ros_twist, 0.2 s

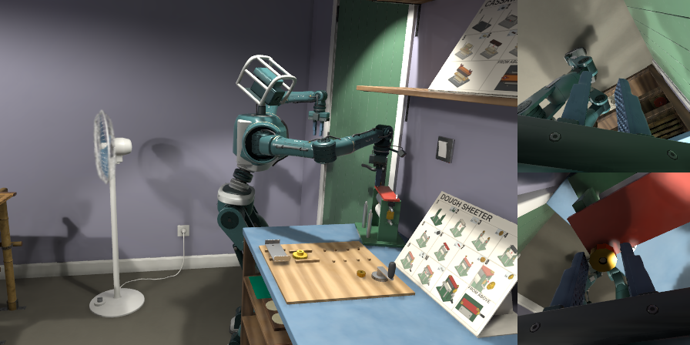R 541 -264 210, 0 -1 -100, -26 -96 1, 36. L 329 357 319, 0 0 -100, 86 -52 -1, 27. Base. Camera 129 -1989 630, -5 97 -23, 100 6 4

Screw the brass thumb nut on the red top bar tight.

right_twist: {linear: {x: 0.000, y: 0.000, z: 0.000}, angular: {x: 0.00, y: 0.00, z: -0.02}}
right_gripper: {position: 0.012}
left_twist: {linear: {x: 0.000, y: 0.000, z: 0.000}, angular: {x: 0.00, y: 0.00, z: 0.00}}
left_gripper: {position: 0.026}
cmd_vel: {linear: {x: 0.000, y: 0.000}, angular: {z: 0.00}}
